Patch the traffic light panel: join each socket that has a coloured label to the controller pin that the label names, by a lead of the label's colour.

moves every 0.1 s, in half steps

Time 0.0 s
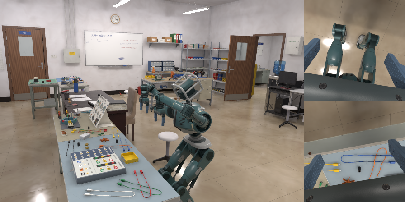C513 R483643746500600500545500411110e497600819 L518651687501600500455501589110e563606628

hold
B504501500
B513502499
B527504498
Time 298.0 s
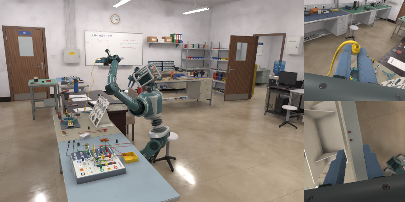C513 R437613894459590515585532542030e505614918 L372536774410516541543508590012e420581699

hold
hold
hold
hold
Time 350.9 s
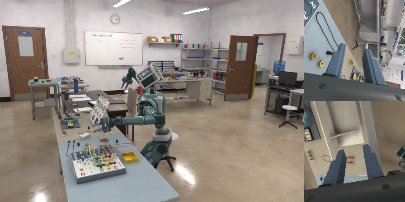C513 R423614867457590507585538537030e485614900 L387654663408537515469410531030e515626640

B519469440
B517473447
B515479457
B511484468
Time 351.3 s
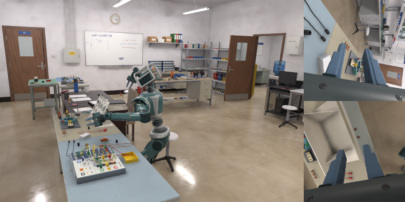C513 R434614891458590513589538524030e501614915 L368654694411537528474410535030e489626654

B507490480
B503496491
hold
hold
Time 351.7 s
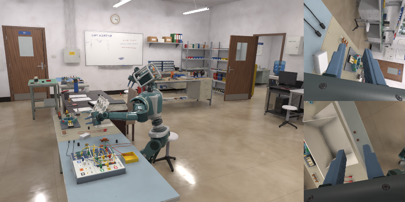C513 R436613894459590514590538521030e505614918 L365654699412536530475410535030e483626657

hold
hold
hold
hold
L498508520500504494500
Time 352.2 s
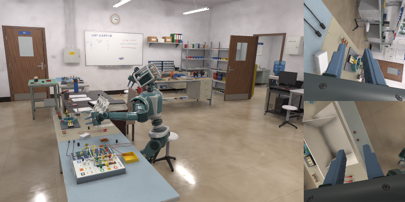C513 R436613894459590514590538521030e505614918 L365654699412536530475410535030e484626657

L495520544498510487500
L493534572498518479500
L492544594496524472500
L498550605492526468500
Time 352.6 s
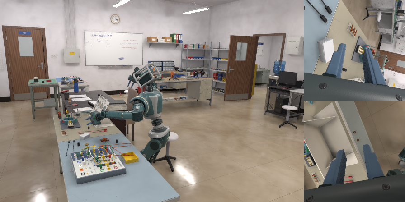C513 R436613894459590514590538521030e505614918 L363661713422549540467415540030e472624656

L504552605489528465500
L509552602489528462500
L511550597487528461500
L516548594484530461500
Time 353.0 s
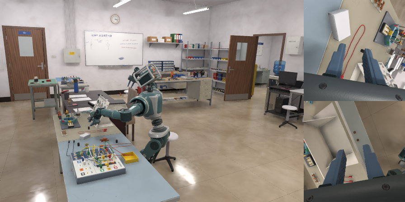C513 R436613894459590514590538521030e504614918 L365670732444568548456427553030e450627659

L519544591483532460500
L520538587483530457500
L520532584483530457500e389514569
L520522581481530455500e393504580
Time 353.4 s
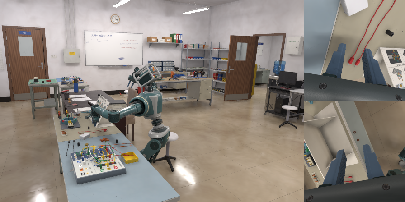C513 R436613894459590514590538521030e505614918 L369680754485587546451453573030e426632671

L520514579483530454500e399506594
L521504577484530452500e408510605
L521496574485528451500e419506611
L520488573488526451500e431504616
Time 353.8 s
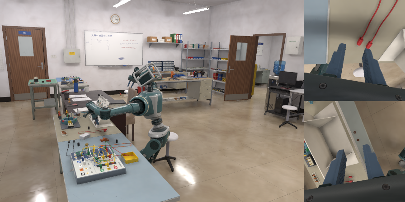C513 R436613894459590514590538521030e505613918 L373681770526590535457479588030e406633692

L517478570491524451500
L517468567497520451500
L518470563498518452500
L519488553500514456500
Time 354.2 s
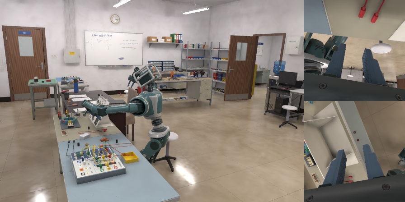C513 R436613894459590514590538521030e505614918 L377675785561575524468496595030e396635718

L523516543502510466500
L528562526501506482500
L532598513500502494500
L529608507
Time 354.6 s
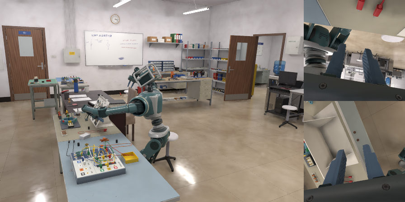C513 R436613894459590514590538521030e505614918 L382687791574564521472500596030e395643727

L520594505
L511572502
L504546501
L500522500
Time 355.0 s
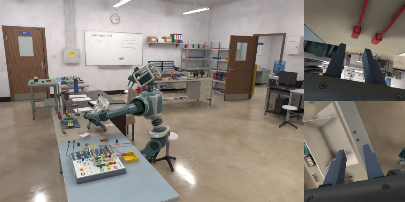C513 R436613894459590514590538521030e505614918 L385702792574564522472500596030e397651729

L500508500
hold
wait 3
L499498499
hold
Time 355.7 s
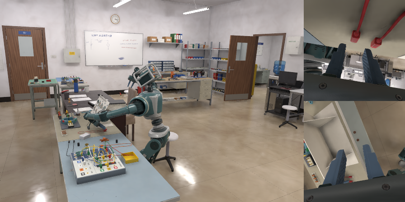C513 R436613894459590514590538521030e505614918 L385703792574564521472500596030e397651729

hold
hold
L501506499
L503512497500498500500
L506516497
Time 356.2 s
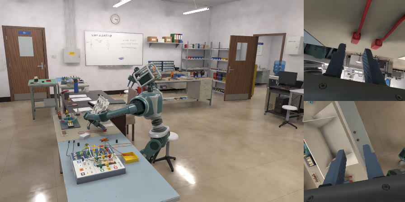C513 R436613894459590514590538521030e505614918 L385704792574564522471500596030e397651728

L504516498500498500500
L501518499
L500518500
L500516500
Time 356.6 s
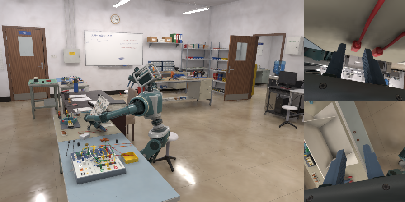C513 R436613894459590514590538521030e505614918 L386708791573564522471500596030e398653728

L500514500
hold
hold
hold
L500506500501500501470
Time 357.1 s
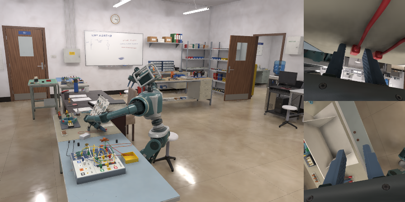C513 R436613894459590514590538521030e505614918 L386709791574564523471500596030e398654729

hold
hold
hold
hold
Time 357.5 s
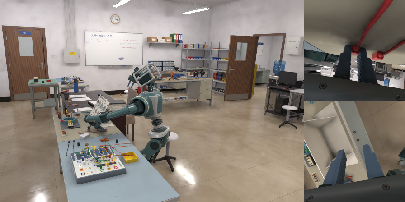C513 R436613894459590514590538521030e505614918 L386709790574564522471500596012e398654729

hold
L502492504e495486493
L502470504e494478486
L494434503500500506500
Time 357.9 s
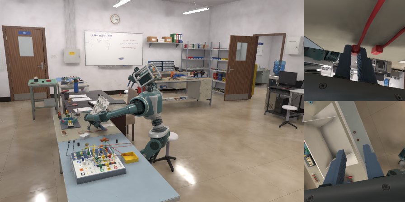C513 R436614894459590514590538521030e505614918 L386705791573564523471499596012e397651728

L485400502503502511500
L475382504505502518500
L463378504506504522500
L461380504507504528500
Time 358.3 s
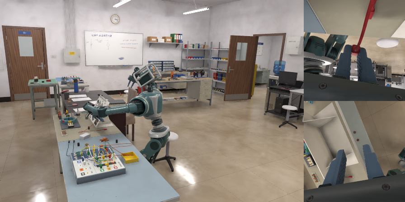C513 R436613894459590514590538521030e505614918 L380680792563574524473492596012e395640723

L465376506508506532500
L477376504508506535500
L485374502510504536500e505428477
L490376502508502538500e508424480
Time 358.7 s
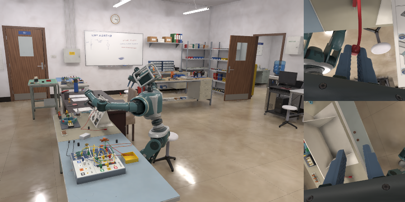C513 R436613894459590514590538521030e505614918 L375654793542586527480479596012e395625720

L493376502509502541500
L497376500509502541500
L499374499509502544500
L499376499507498545500
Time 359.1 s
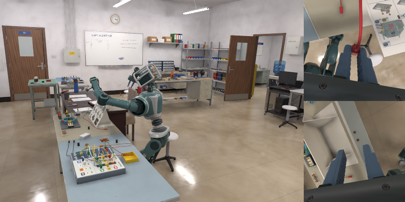C513 R436613894459590514590538521030e505614918 L374627793513594532490469595012e398610716

L499378501507496545500
L499376501509494544500
L499376501509492544500e530434497
L500376500509488544500e533432500
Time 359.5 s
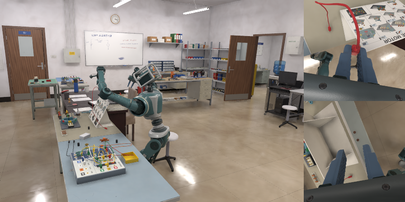C513 R436614894459590514590538521030e504614918 L374600793481591537496462592012e403596715

L500376500509486541500e534436504
L497376500510482539500
L497374500511478538500
L497372497511474535500
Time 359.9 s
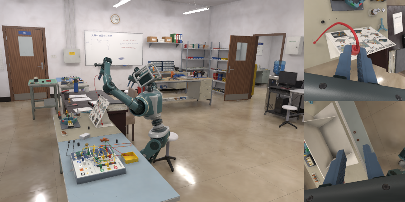C513 R436613894459590514590538521030e504614918 L373573793451578538495454589012e411583717

L495374490511470532500
L492382473512468528500
L485392451514466524500
L476410426515462519500
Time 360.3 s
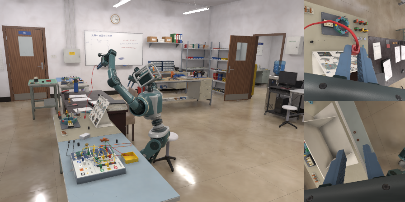C513 R436614894459590514590538521030e504614918 L371551787431565531486446583012e420572722

L471438405515458516500
L466464389513456515500
L464486382513456512500
L464500380513456509500
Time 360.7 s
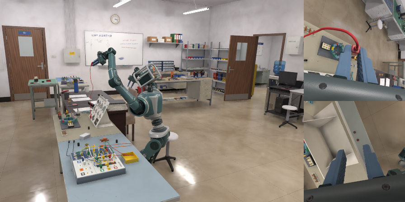C513 R436613894459590514590538521030e505614918 L364542761416553510466434567012e424571713

L466506381512454508500
L466508381512454505500
L466508381510454504500
L464508380509454505500
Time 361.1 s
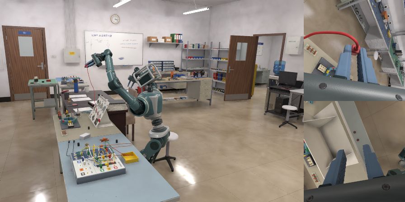C513 R436613894459590514590538521030e505614918 L357544736415550486450428547012e425575703

L464508380507454504500
L466508378506456503500
L466508378503458503500
L466508378502460504500
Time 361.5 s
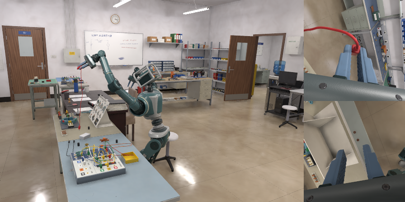C513 R436613894459590514590538521030e505614918 L350545713421549464440425528012e425577699

L464508380501462501500
L467508385501466501500
L469508398499472501500
L475506412499478501500
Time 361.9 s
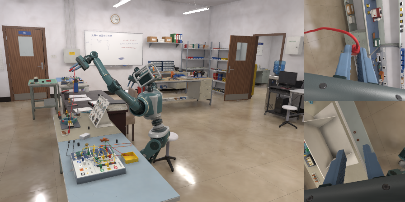C513 R436613894459590514590538521030e505614918 L343547686433549444436424511012e424579699

L480504430499484501500
L485502451499490501500
L489502468499494501500
L494500483
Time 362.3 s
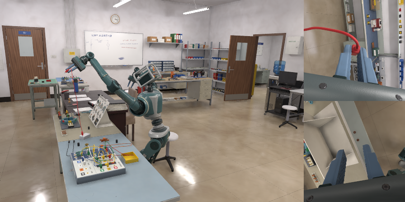C513 R436613894459590514590538521030e505614918 L340548676437548439436424507012e423579700

hold
L500498500500500500500
hold
hold
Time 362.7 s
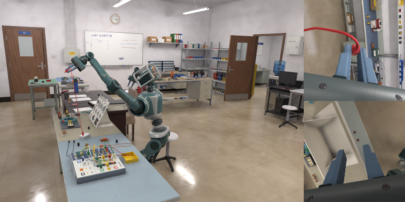C513 R436613894459590514590538521030e505614918 L340547675437548439436424507012e423578700

hold
hold
hold
hold
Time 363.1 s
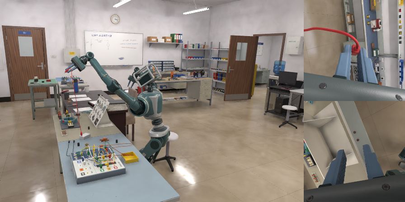C513 R436613894459590514590538521030e504614918 L340547676437548439436424507012e423578700

hold
B498502506
B495507519
B491514536
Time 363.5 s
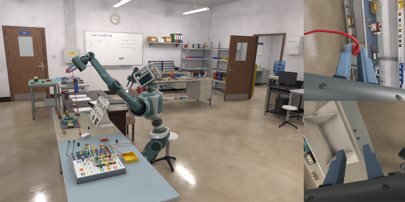C513 R433614890458590512589538525030e502614917 L345547668439548437436424504012e425578697

B487519550
B483523562
B481525568
B481525569
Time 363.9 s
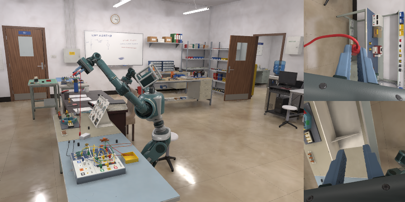C513 R418613863457590505583538541030e483614904 L373547629452548427436423492012e445579675

B483524565
B485521557
B488516544
B492510528
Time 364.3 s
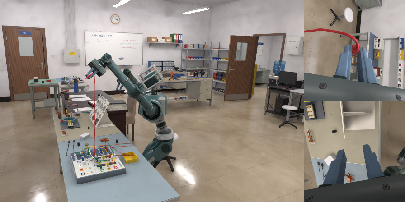C513 R410613839456590498576538553030e466614888 L402548600463548420438423482012e468579656

B497505513
B499504511
B499510522
B497518539
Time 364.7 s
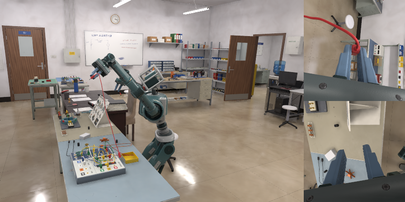C513 R407614831457590495573538557030e461614883 L411547593468547418439424479012e474578651

B495524554
B493528564
B492531569
B492531569
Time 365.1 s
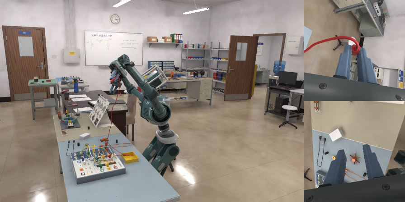C513 R400614797458590487561538570030e444614861 L450547564484548414444423468012e498579635

B493528564
B494523554
B496518540
B498511525
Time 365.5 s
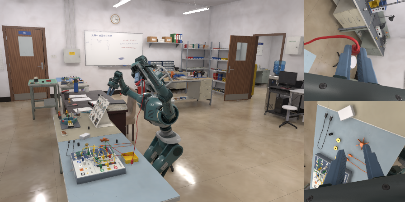C513 R399613771461590482550538578030e432614838 L483548548497548412450423460012e523579624

hold
hold
hold
hold
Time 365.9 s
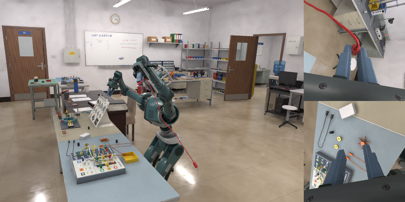C513 R398614770461590481549538578030e431614836 L484547548498548412450423460012e525578623

hold
L501502499
hold
hold
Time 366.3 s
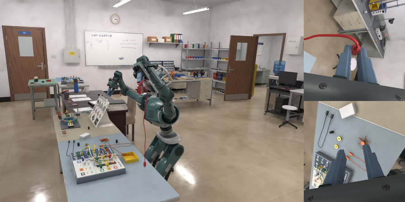C513 R399613770461590481549538579030e431614836 L484548547498548412450424460012e525579623

hold
hold
hold
hold
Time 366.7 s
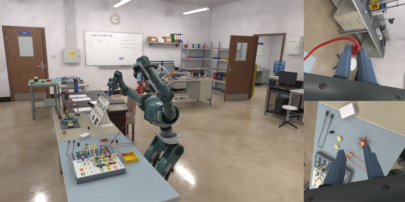C513 R399613770461590481549538579030e431614836 L484548547498548412450424460012e525579623

hold
hold
hold
hold
